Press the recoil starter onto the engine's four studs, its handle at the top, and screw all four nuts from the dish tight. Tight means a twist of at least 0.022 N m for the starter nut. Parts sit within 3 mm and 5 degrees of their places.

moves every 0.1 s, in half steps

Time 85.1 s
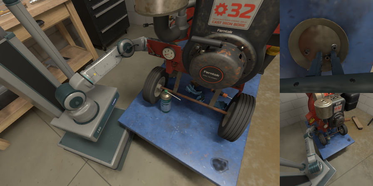C551 R538691452503600506411500546017e464599411

hold
R500500500500500500496
hold
R501494498
R498482499
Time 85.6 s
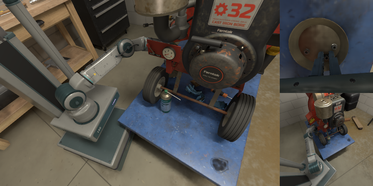C551 R538690452503600506411500546010e464599411

R499464497
R499448497
R479450495499508494500
R443468498497522486500
R416482496497530479500
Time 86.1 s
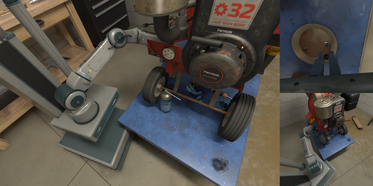C551 R531680451510599505417506555010e456585414

R405482487497532479500e382414543
R399474478501530481500e382420532
R398470472503524485500
R403466466505520489500
R406464461509516494500
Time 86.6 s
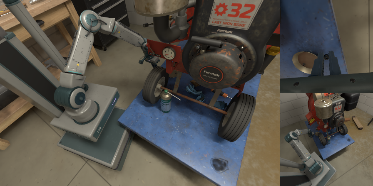C551 R504673444526597504433515573010e427562420

R410460454509512497500
R415456447511508498500
R418454442514506500500
R427450436518504502500
R435448432518502502500e488418388
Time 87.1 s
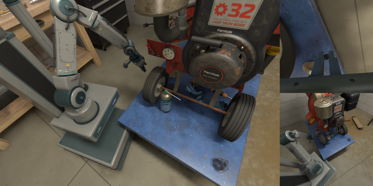C551 R483660429528595515438505578010e416538401

R444446426519498503500e495424371
R454444421522496503500e500434357
R467444417525496502500e495446354
R478444415525496502500
R492444412528496502500
